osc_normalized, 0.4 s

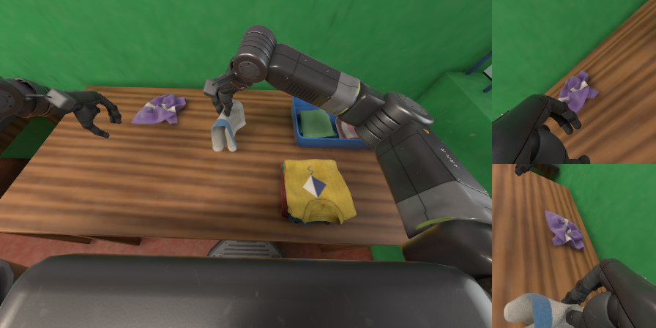R 478 82 192, 0 0 -100, 67 75 0, 0, tips 9 36 124, 24 47 125, 8 53 128, -11 43 56, -22 42 51. L 402 388 204, 0 0 -100, -99 10 0, 37, tips 15 -21 124, 24 -73 125, 6 -73 125, -10 -40 66, -22 -39 60. Base. Camera 80 4 567, 50 1 -87, 2 -100 0

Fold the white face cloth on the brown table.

[-0.032, 0.199, -0.120, 0.007, 0.010, 0.145, 1.00, 0.000, 0.000, 0.000, 0.000, 0.000, 0.000, 0.000, 0.000, 0.000, 0.000, 0.000, 0.000, 0.000, 0.000, 0.000, -0.026, 0.041, -0.003, 0.000, 0.000, 0.000, 0.22, 0.000, 0.000, 0.000, 0.000, 0.000, 0.000, 0.000, 0.000, 0.000, 0.000, 0.000, 0.000, 0.000, 0.000, 0.000, 0.000, 0.000, 0.000]
